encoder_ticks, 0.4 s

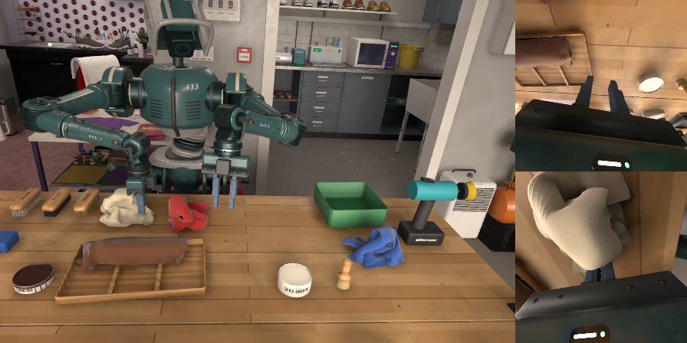R joints 89 26 -100 106 85 -81 -9, 410 -61 21, 1 -1 -100, -100 0 -1, 3. L joints 82 33 -64 80 71 -97 31, 592 196 158, 25 -4 -97, 18 98 0, 29. Torso joints 395. Base. Camera 1351 229 604, -90 5 -43, 3 100 6
3058,2344,913,3253,3018,1131,1942,3,2980,2426,1321,2954,2852,942,2397,29,395,0,0,2048

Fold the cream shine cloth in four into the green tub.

3107,2354,946,3294,3031,1094,1970,0,2980,2426,1321,2954,2852,942,2397,29,395,0,0,2048
